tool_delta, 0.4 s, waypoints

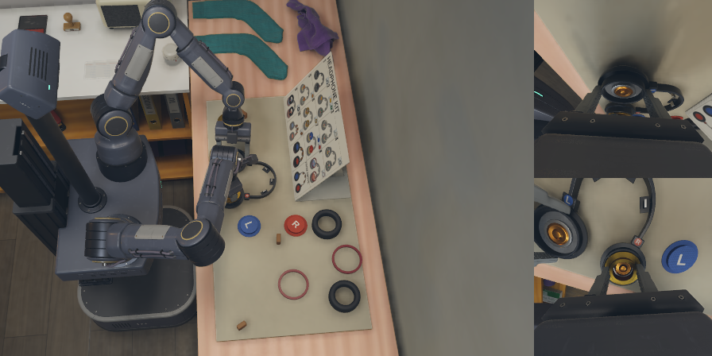R -104 1649 775, 2 100 1, 51 0 -86, 47. L -96 1661 901, -3 87 -50, 100 0 -6, 76. Base. Camera 1706, 1 90 45, 100 -1 0

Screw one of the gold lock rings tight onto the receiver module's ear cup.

R501500501500500513498 L500500500500500500491 B500500500
